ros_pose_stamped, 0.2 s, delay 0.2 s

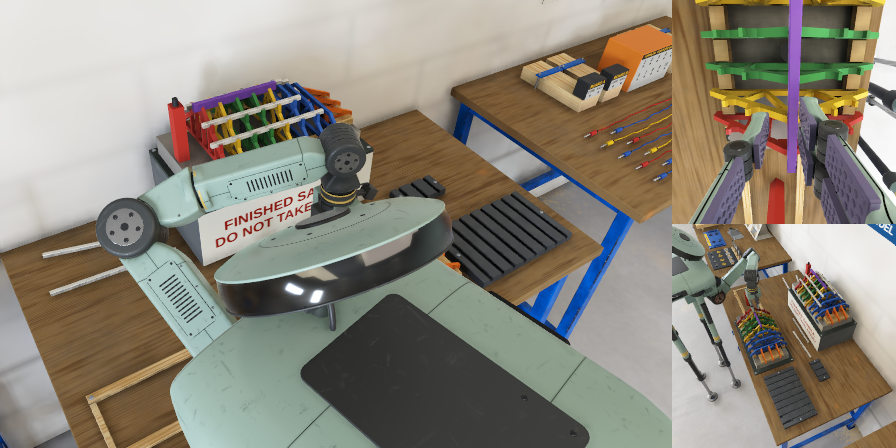R 379 -286 234, -1 0 -100, -98 21 0, 24. Base. Camera -130 340 1062, 46 -57 -68, -73 -68 7
pose: {position: {x: 0.3787, y: -0.2859, z: 0.2344}, orientation: {x: 0.629, y: -0.778, z: -0.001, w: 0.003}}
gripper: {position: 0.0242}
base: {forward: 0.0000, left: 0.0000, turn_left: 0.000}

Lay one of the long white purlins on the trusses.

pose: {position: {x: 0.4605, y: -0.2468, z: 0.2342}, orientation: {x: 0.625, y: -0.781, z: -0.001, w: 0.003}}
base: {forward: -0.0001, left: -0.0002, turn_left: 0.000}
